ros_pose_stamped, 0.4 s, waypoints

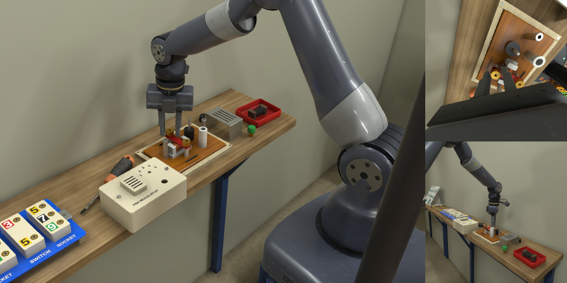R 559 100 67, 0 1 -100, -66 -75 -1, 27. Base. Camera -242 671 720, 61 -55 -57, -64 -76 4
pose: {position: {x: 0.5593, y: 0.1004, z: 0.0670}, orientation: {x: -0.936, y: 0.351, z: 0.001, w: 0.005}}
gripper: {position: 0.0274}
base: {forward: 0.0000, left: 0.0000, turn_left: 0.000}

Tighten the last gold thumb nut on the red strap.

pose: {position: {x: 0.5596, y: 0.1012, z: 0.0676}, orientation: {x: -0.999, y: 0.047, z: -0.005, w: 0.006}}
gripper: {position: 0.0012}
base: {forward: 0.0000, left: 0.0001, turn_left: 0.000}
